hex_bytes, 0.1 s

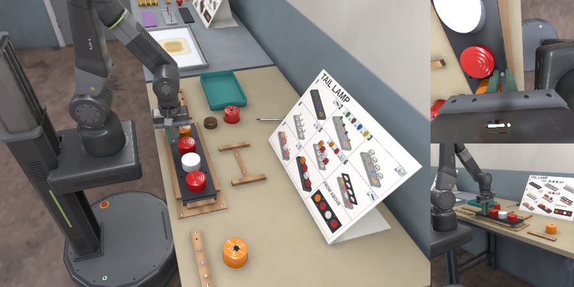R -140 712 770, 0 100 0, -99 0 -17, 15. Base. Camera 760, 0 69 73, 100 0 0

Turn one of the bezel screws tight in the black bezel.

80680E8018017F9553DDC800800800
